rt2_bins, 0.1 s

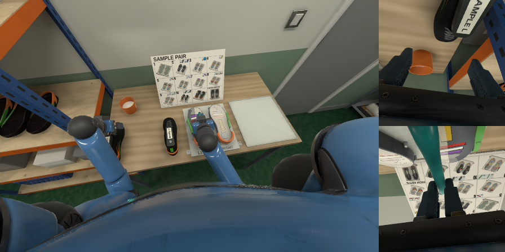R 475 -138 112, 86 -10 -50, 5 99 -10, 15. L 472 309 144, 51 12 -85, -3 99 13, 94. Base. Head -10 60. Camera 96 -12 702, 49 -9 -87, -18 -98 0

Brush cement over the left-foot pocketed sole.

0 125 124 128 129 127 114 254 128 128 128 128 128 128 0 128 128 128 128 128
